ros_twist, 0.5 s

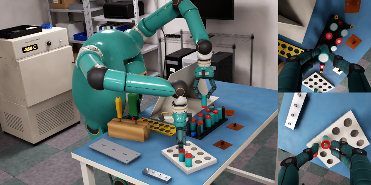R 529 -336 94, 0 0 -100, -39 92 0, 29, tips 0 -24 145, 12 22 146, -12 23 146. L 487 35 159, 0 -4 -100, 97 23 -1, 17, tips 0 17 146, 12 -17 147, -12 -17 147. Base. Camera 1053 -1454 793, -50 79 -35, 86 50 -8

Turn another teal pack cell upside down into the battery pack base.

right_twist: {linear: {x: 0.000, y: 0.001, z: 0.000}, angular: {x: -0.01, y: 0.01, z: 0.00}}
right_gripper: {position: 0.030}
right_thumb: {thumb_x: 0.000, thumb_y: 0.000, thumb_z: 0.000}
right_index: {index_x: 0.000, index_y: 0.000, index_z: 0.000}
right_middle: {middle_x: 0.000, middle_y: 0.000, middle_z: 0.000}
left_twist: {linear: {x: 0.000, y: 0.004, z: -0.015}, angular: {x: 0.06, y: 0.00, z: 0.01}}
left_gripper: {position: 0.002}
left_thumb: {thumb_x: 0.000, thumb_y: 0.000, thumb_z: 0.000}
left_index: {index_x: 0.000, index_y: 0.003, index_z: -0.002}
left_middle: {middle_x: 0.000, middle_y: 0.000, middle_z: 0.000}
cmd_vel: {linear: {x: 0.000, y: 0.000}, angular: {z: 0.000}}
